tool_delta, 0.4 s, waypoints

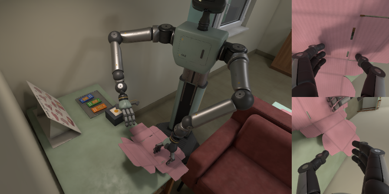R -47 864 739, 26 58 -77, 27 -81 -52, 61, tips 0 -40 145, 23 39 147, 0 39 147, -23 39 147. L 173 1019 619, -34 93 -16, 61 8 -79, 80, tips 0 50 145, 23 -48 146, 0 -48 147, -23 -48 147. Base. Camera 1824, 4 65 75, 100 -7 0

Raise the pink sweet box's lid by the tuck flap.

R613473524491490510501t500500500i500501500m500500500r500500500 L504501511492522500501t500501501i500500500m500500500r500500500 B500500500
